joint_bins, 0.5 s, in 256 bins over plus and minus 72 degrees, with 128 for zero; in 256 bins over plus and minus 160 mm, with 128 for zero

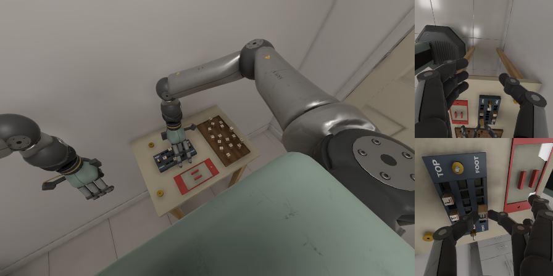R joints 87 27 -109 91 -67 12 -26, 486 -101 877, -21 15 -97, -98 -2 21, 10, tips 0 -16 144, 23 78 144, 0 12 146, -23 78 145. L joints 103 40 -115 114 -70 2 -19, 472 201 948, 0 0 -100, 100 0 0, 52, tips 0 35 145, 23 -34 147, 0 -34 147, -23 -34 147. Torso joints 791. Base. Head -31 56. Camera 117 -36 1505, 48 -29 -83, -52 -85 0

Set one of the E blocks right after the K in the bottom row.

126 127 127 125 129 128 127 0 128 128 128 128 128 128 128 128 128 128 128 128 128 128 128 128 128 128 128 104 128 128 128 128 128 128 128 128 128 128 128 128 128 128 128 128 128 128
